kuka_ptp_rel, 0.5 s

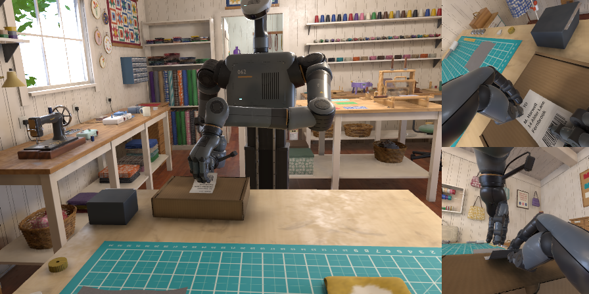R joints -31 20 -29 127 83 30 -49, 467 -142 92, 87 27 -42, 50 -47 73, 0, tips 17 39 123, 24 51 125, 6 44 69, -13 42 61. L joints 57 17 -66 93 34 -80 62, 545 -122 114, -13 5 -99, -93 33 14, 3, tips 16 -37 124, 24 -56 125, 6 -57 125, -13 -57 121. Torso joints 778. Base. Camera 1529 218 470, -93 -26 -24, -26 97 -4

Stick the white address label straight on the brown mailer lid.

R: PTP_REL {A1 0.13, A2 0.03, A3 -0.08, A4 -0.27, A5 -0.23, A6 0.13, A7 0.30}
L: PTP_REL {A1 -0.04, A2 -0.27, A3 -0.17, A4 -0.31, A5 -0.16, A6 0.15, A7 0.09}
L: GRIP(3.7)
